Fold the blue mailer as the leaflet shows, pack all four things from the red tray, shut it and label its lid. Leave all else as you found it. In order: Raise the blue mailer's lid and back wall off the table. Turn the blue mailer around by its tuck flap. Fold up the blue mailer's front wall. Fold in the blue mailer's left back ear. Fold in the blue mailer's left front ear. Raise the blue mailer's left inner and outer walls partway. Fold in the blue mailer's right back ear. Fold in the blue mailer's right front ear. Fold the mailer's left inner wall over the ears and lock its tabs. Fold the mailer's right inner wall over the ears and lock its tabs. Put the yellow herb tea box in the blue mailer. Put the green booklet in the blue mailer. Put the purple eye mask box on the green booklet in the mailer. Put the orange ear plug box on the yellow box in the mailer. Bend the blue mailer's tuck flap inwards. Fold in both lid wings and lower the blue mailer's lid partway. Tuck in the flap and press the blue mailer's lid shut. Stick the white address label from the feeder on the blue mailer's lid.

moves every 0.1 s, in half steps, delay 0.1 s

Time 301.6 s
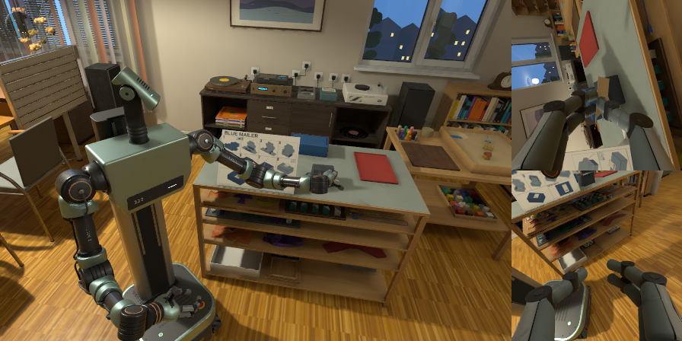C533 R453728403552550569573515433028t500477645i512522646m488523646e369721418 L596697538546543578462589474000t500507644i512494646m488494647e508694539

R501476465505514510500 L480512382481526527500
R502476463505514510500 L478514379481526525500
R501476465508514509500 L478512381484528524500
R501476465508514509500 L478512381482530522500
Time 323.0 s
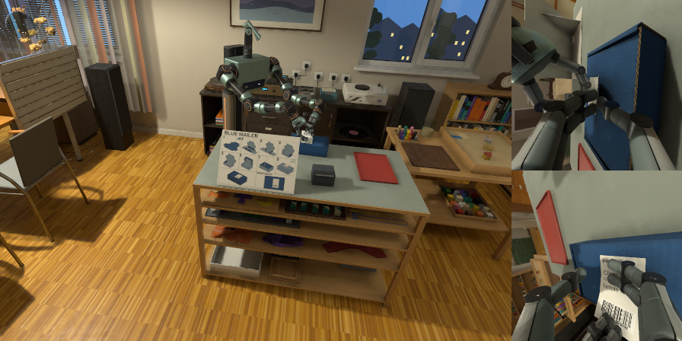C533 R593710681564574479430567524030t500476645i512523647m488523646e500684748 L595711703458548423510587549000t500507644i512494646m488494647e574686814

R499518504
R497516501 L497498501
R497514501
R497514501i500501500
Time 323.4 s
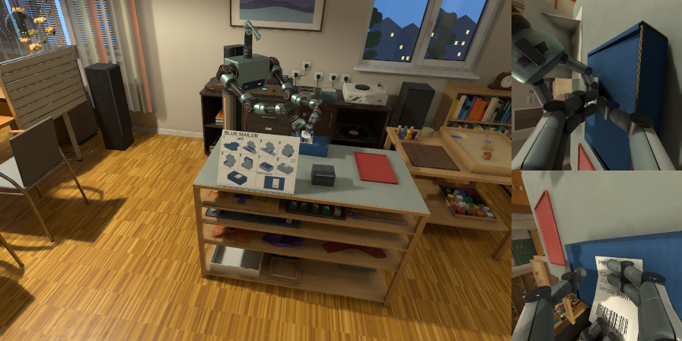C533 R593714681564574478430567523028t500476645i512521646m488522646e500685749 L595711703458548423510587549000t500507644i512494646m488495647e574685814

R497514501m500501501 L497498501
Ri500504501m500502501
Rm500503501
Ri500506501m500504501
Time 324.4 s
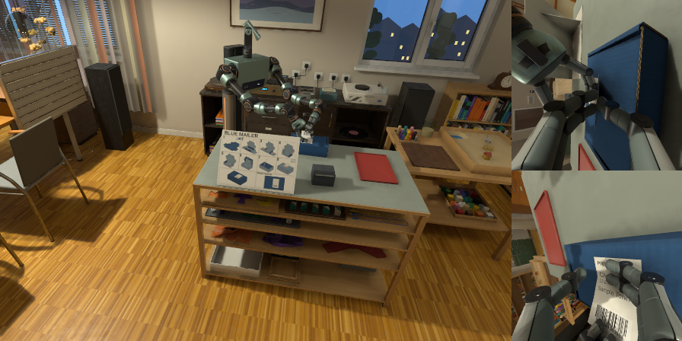C533 R593714681564574478430567523027t500476645i512520646m488521646e500685749 L595711703458548423510587549000t500507644i512494646m488494647e574685814

hold
Ri500509502
Ri500510502m500507502
R497516501m500508502
R497518501i500510502 Li500512494
Ri500511502
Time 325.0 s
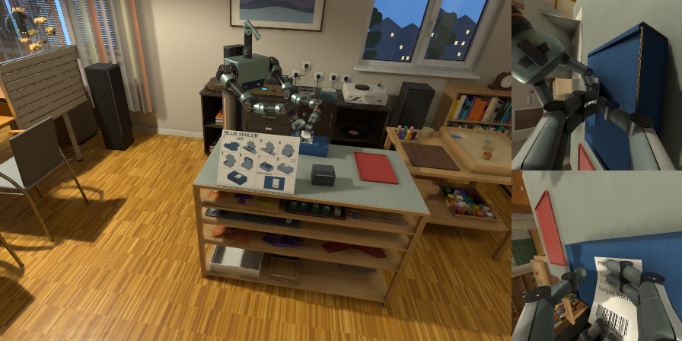C533 R593714681564574478430568523028t500476645i512521646m488521646e500685749 L595711703458548423510587549000t500507644i512494646m488495646e574685813

Rm500509502
Ri500512502
hold
R497520501i500512502m500509502
Ri500512502m500509502 L500498500t500494498i500506498m500506498
Ri500512502m500509502 Lt500499500i500501500m500499500
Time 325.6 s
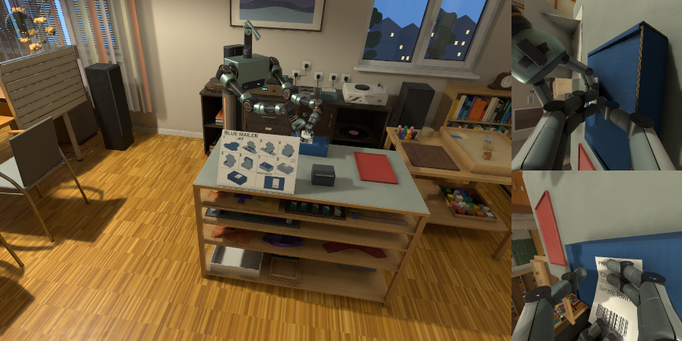C533 R593714681564574478430568523028t500476645i512522646m488522646e500685749 L595711703458548423510587549000t500507644i512494646m488495646e574684813

Ri500513502 L499496497t500501500i500499500m500498500
L497494495t500503500i500497500m500497500
Rm500510502 L497494495t500504500i500496500m500496500
L497494495t500509500i500492500m500491500
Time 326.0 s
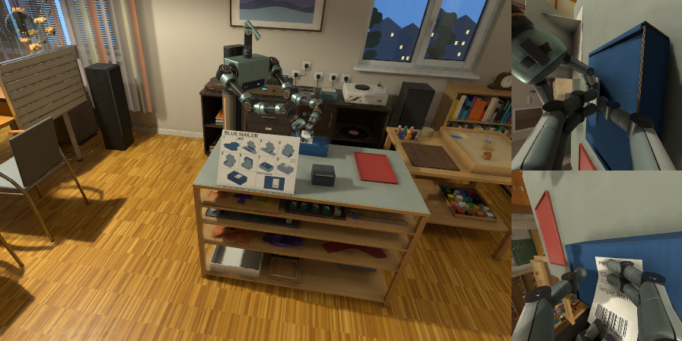C533 R593714681564574478430568523028t500476645i512522646m488522647e500685749 L595710702458548423510587548000t500508645i512492646m488493647e575684813

Ri500514502 Lt500510500
L498496499t500510500
L499498502t500507501
L501500504
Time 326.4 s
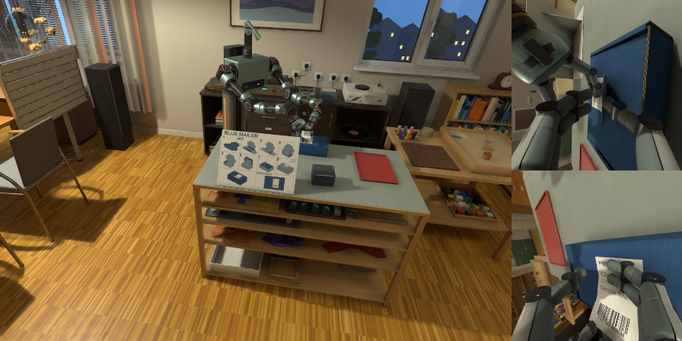C533 R593714681564574478430568523029t500476645i512522646m488523647e500685749 L595709702458548423510587549015t500518645i512485646m488485647e575683813

Rm500510502 L500500506i500499500
hold
L499500504t500499500
Ri500514503
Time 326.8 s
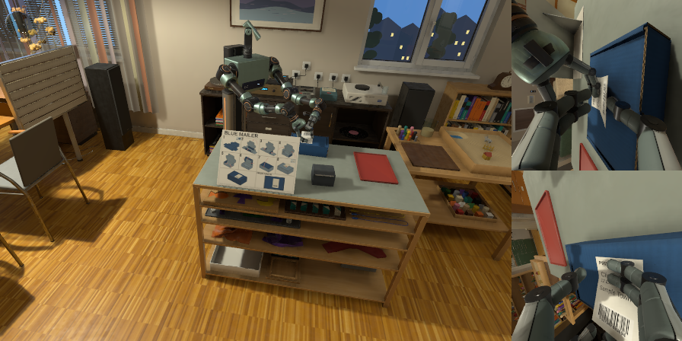C533 R593713681564574478430568523029t500476645i512522646m488523647e500685749 L595709702458548423510587549020t500522646i512484646m488484647e574684813

L499498504t500497500
hold
Lt500497500
L501498504t500497499
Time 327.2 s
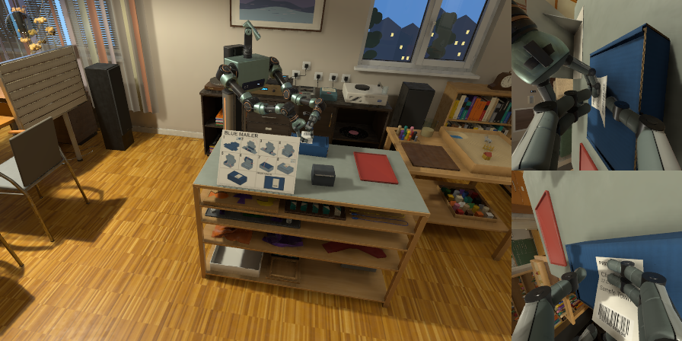C533 R593713681564574478430568523029t500476645i512523646m488523647e500685749 L595709703458548423510587548019t500521646i512484646m488484647e574685813

Lt500497499
hold
Ri500515503 Lt500497499
Lt500497499
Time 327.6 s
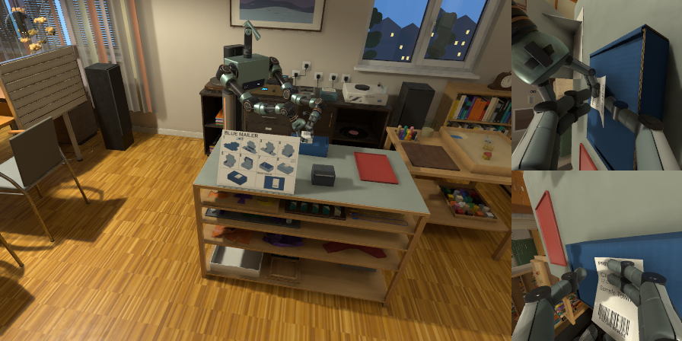C533 R593713681564573478430568523029t500476645i512523647m488523647e500685749 L595709703458548423510587548018t500519646i512484646m488484647e574685814

Lt500497499
L501500503
hold
Ri500515502 Lt500498499
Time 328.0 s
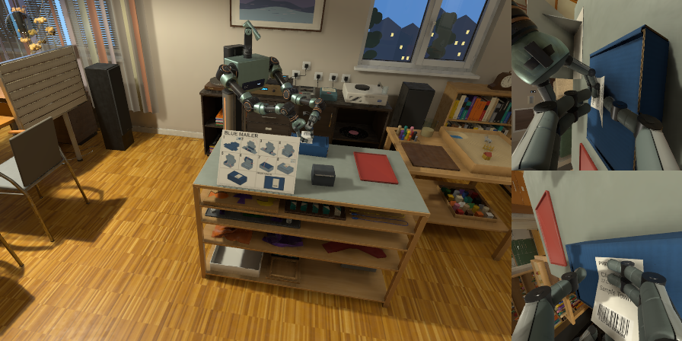C533 R593713681564573478430568523029t500476645i512523647m488523647e500685749 L595709703458548423510587548016t500518646i512484646m488484647e574685814

Rm500509502 L501498503
hold
hold
hold
Lt500500501
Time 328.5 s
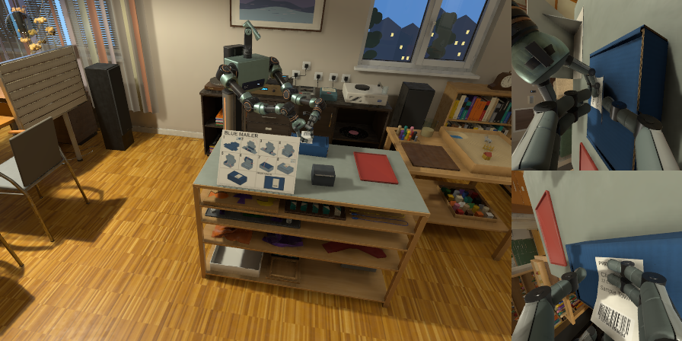C533 R593713681564573478430568523029t500476645i512523647m488523647e500685749 L595709704458548423510587548015t500516645i512484646m488484647e574685814

hold
Lt500501500
hold
hold
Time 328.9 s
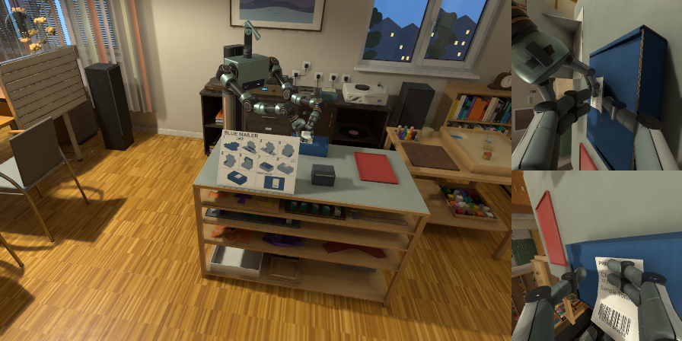C533 R593713681564573478430568523029t500476645i512523646m488523647e500685749 L595709704458548423510587549015t500517646i512484646m488484647e574685814

hold
hold
L498500499
Ri500516503
hold
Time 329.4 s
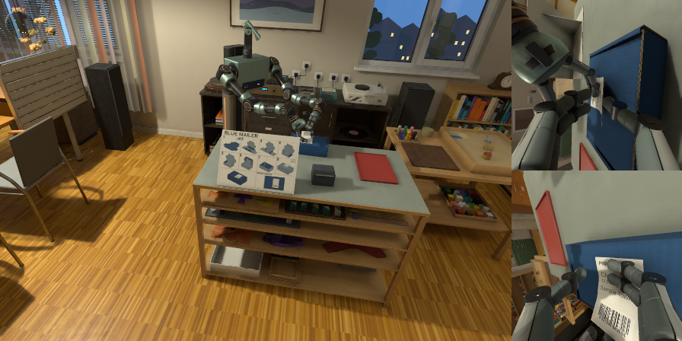C533 R593713681564573478430568523029t500476645i512523647m488523647e500685749 L595709703458548423510587548016t500517645i512484646m488484647e574685814

hold
Rm500508502 L501500509
L505500518
L508500526
L510494528
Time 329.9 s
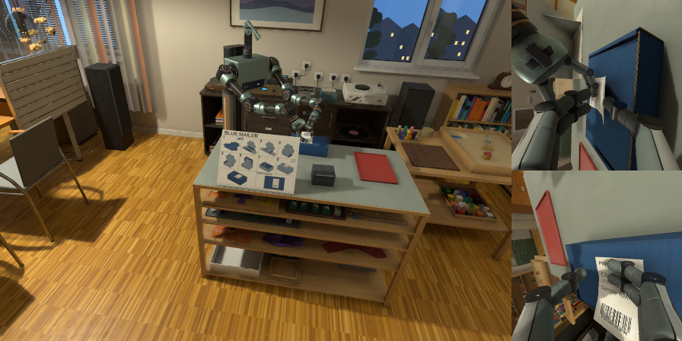C533 R593713681564573478430568523029t500476645i512523647m488523647e500685749 L596709705458548423510587549016t500517645i512484646m488484647e574687815

L512488535
L514478542
L517460550
L520444555
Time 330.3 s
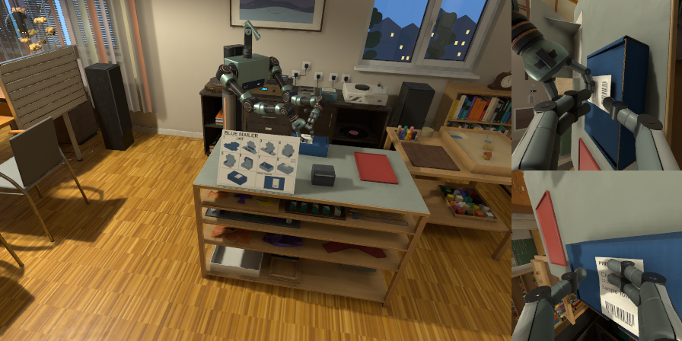C533 R593713681564573478430568523030t500476645i512523647m488523647e500685749 L599705715459548423510587549016t500517645i512484646m488484647e575694821

R495516503 L524432556
R495512503 L524432550500502500500
L515456530
R495514503i500515502
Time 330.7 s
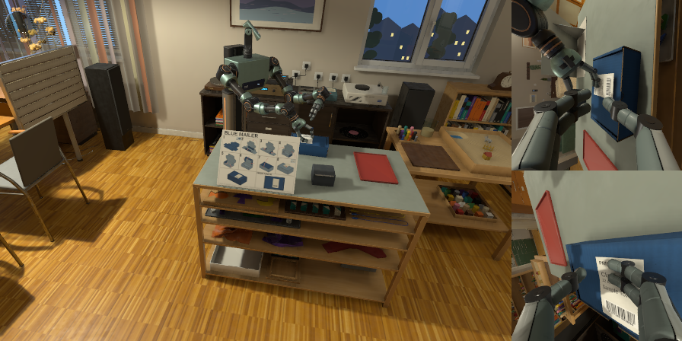C533 R593713681564573478430568523030t500476645i512524647m488524647e500685749 L603693725458548423511587549016t500517645i512484646m488484647e579695825

Rm500506501 L498496499
hold
Ri500514502m500505501
hold
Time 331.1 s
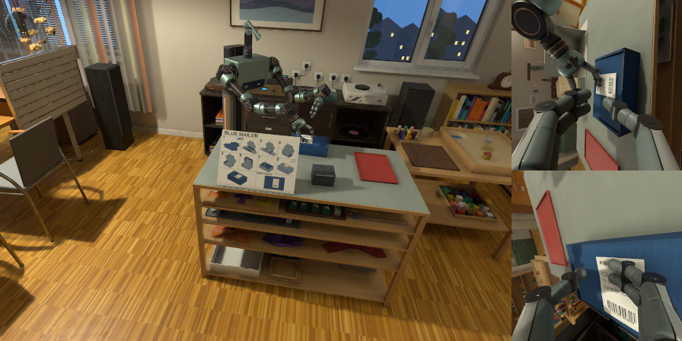C533 R593713681564573478430568523031t500476645i512524647m488525647e500685749 L604691726458548423511587548016t500517645i512484646m488484647e580694826

R496512511i500513501
R501510530503498503500m500504500
R507510551 L497500501
R511508569504498501500m500503500
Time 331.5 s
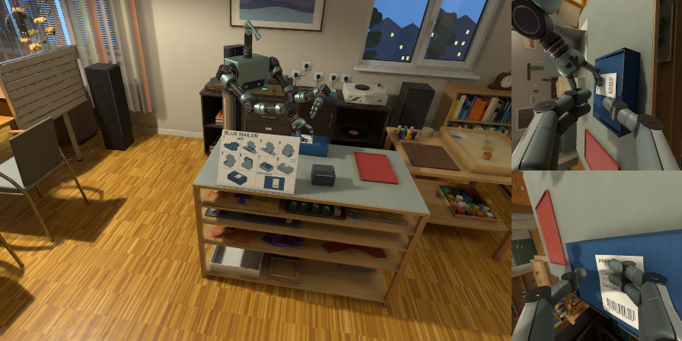C533 R594713684564574478429567523032t500476645i512526647m488525647e501688752 L604691726458548423511587549016t500517645i512484646m488484647e580695826

R513508578i500510502
R513508576i500509502
R521506553i500508501m500499500
R537504523i500507502m500497500
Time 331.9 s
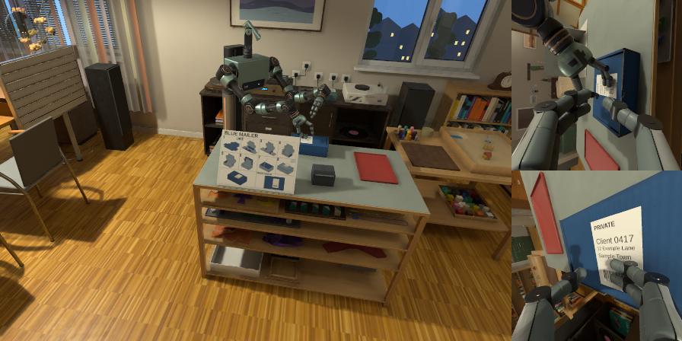C533 R596713697563574479429567523034t500476645i512527647m488527647e502693760 L604691726458548423511587548016t500517645i512484646m488484647e580695826

R534504480i500505501m500496499
R512506439i500504501
R489506412i500502501
R477504402i500503501m500499500
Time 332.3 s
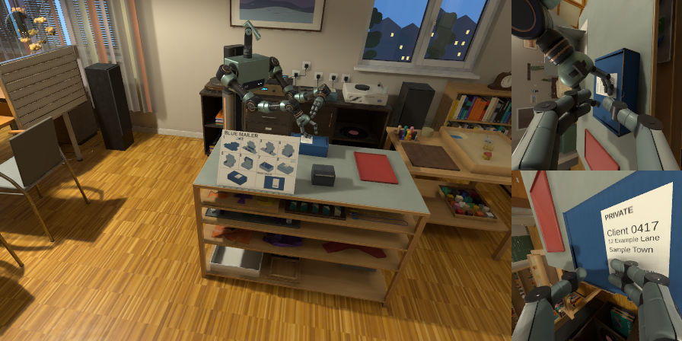C533 R602713692563575480429566523031t500476645i512526647m488524646e505683753 L604691726458548423511587548016t500517645i512484646m488484647e580695826

R466502424i500504501
R450502465i500504501
R444504499
R443502513
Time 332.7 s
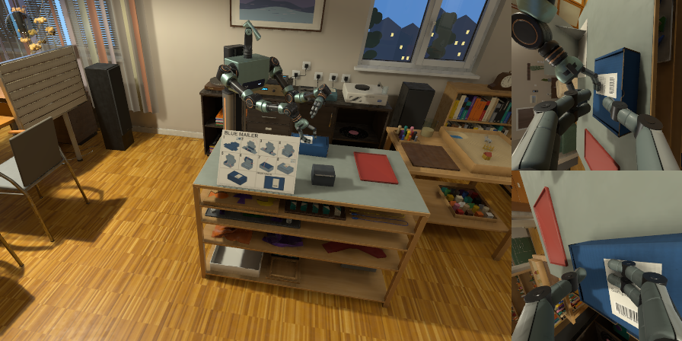C533 R596713679563575480429567523030t500476645i512524647m488523646e502679747 L604691726458548423511587549016t500517645i512484646m488484647e580695826

R459502535
R485502567
R506504590
R517504598
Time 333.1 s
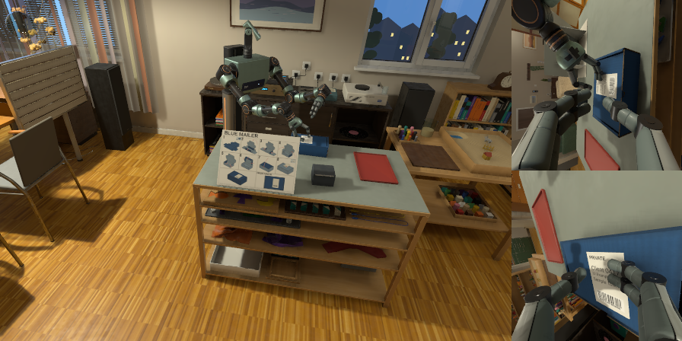C533 R588713686564574479429567523030t500476645i512523647m488523646e497693753 L604691726458548423511587549016t500517645i512484646m488484647e580695826

R514502578
R507500538
Ri500503501
R497502501
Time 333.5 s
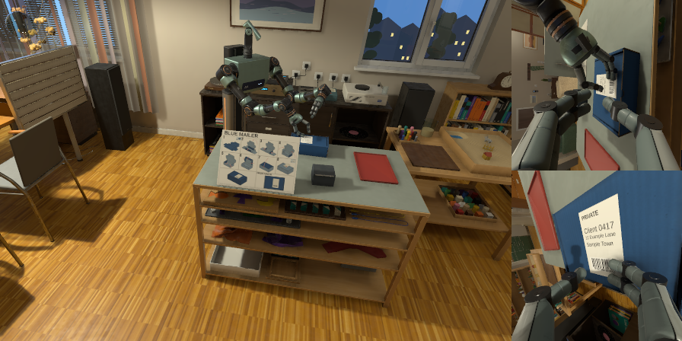C533 R591714701563574479429567523030t500476645i512525647m488523646e500698765 L604691726458548423511587548016t500517645i512484646m488484647e580695826

hold
R495494503i500502501
R492478504
R488456505i500501500
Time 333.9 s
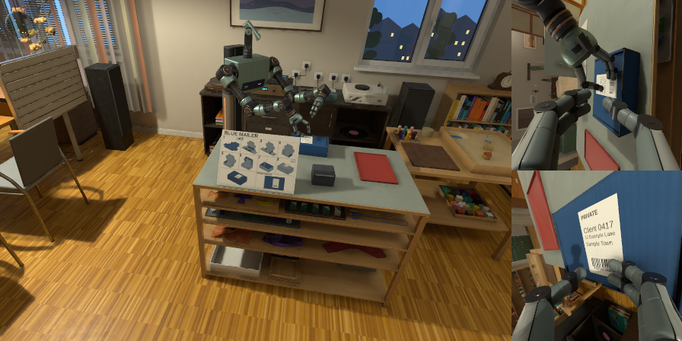C533 R591713701563575480429566523030t500476645i512525647m488523646e500698765 L604691726458548423511587548016t500517645i512484646m488484647e580695826

R483432507i500498499
R481424506i500497499
R481428506
R483440507
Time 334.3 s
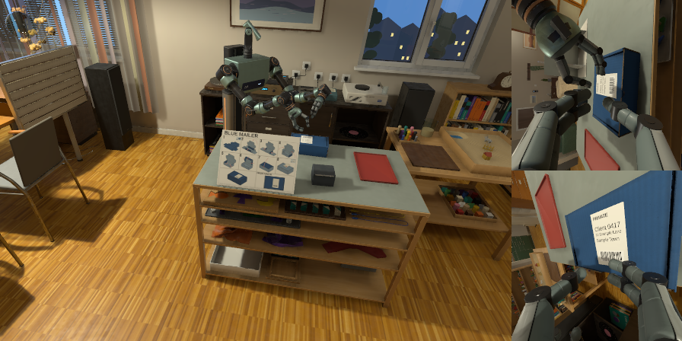C533 R587699702563575480429567523030t500476645i512524647m488523646e502696763 L604691726458548423511587548016t500517645i512484646m488484647e580695826

R484442505
R488454505
R493474502
hold
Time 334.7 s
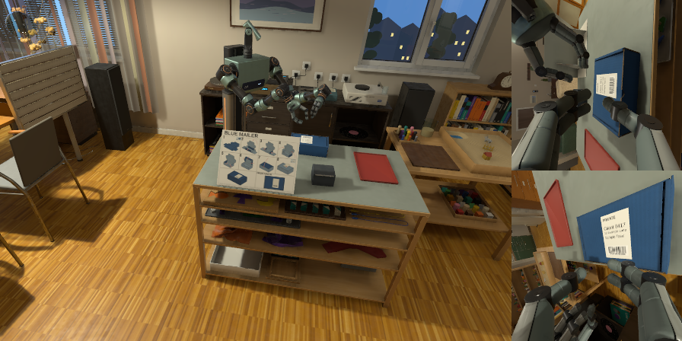C533 R585690703563575480429567523030t500476645i512523647m488523646e503693761 L604691726458548423511587548016t500517645i512484646m488484647e580695826

R497500501
hold
hold
hold
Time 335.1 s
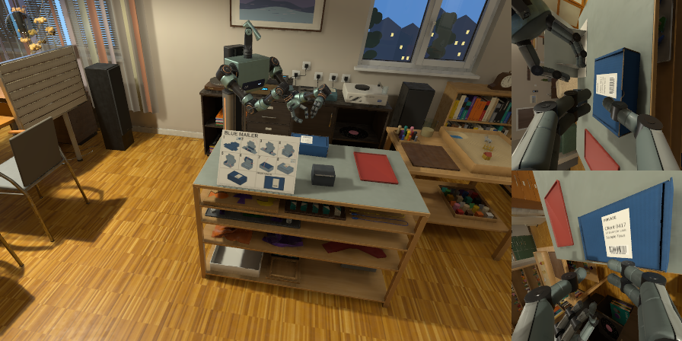C533 R585689703563575480429567523030t500476645i512523647m488523646e503693761 L604691726458548423511587549016t500517645i512484646m488484647e580695826

hold
hold
hold
hold
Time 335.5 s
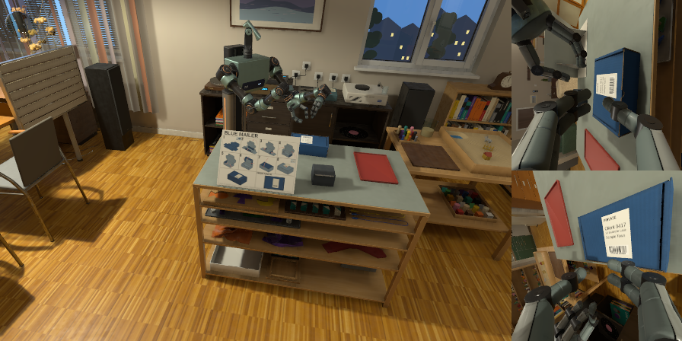C533 R585689703563575480429567523030t500476645i512523647m488523646e503693761 L604691726458548423511587548016t500517645i512484646m488484647e580695826

hold
hold
hold
hold
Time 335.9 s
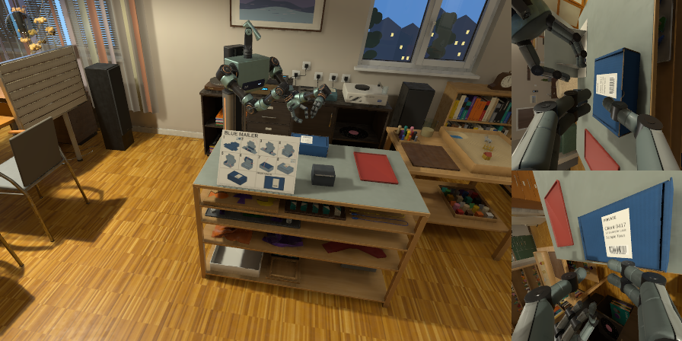C533 R585689703563575480429567523030t500476645i512523647m488523646e503693761 L604691726458548423511587548016t500517645i512484646m488484647e580695826

done
